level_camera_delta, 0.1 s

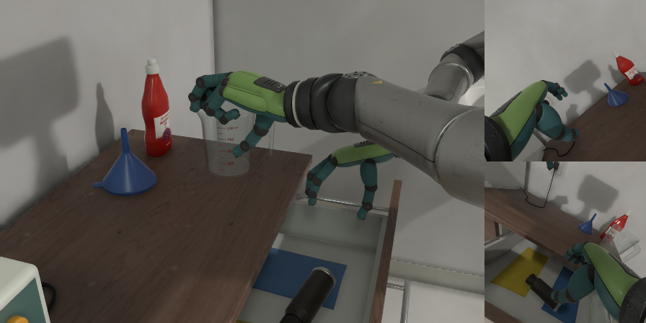R 167 512 801, -26 95 -20, -95 -21 23, 74, tips 15 2 124, 21 91 125, 4 91 125, -13 92 122, -27 91 108. L -35 317 711, -58 76 29, 64 65 -41, 74, tips 15 -2 124, 24 -91 125, 6 -91 125, -10 -40 66, -21 -39 60. Camera 1368, 0 47 88, 100 1 0

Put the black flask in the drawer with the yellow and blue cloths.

R503468516508498515501t500500500i500500500m500500500r500500500l500500500 L500500500500500500501i500500500m500500500r500500500l500500500
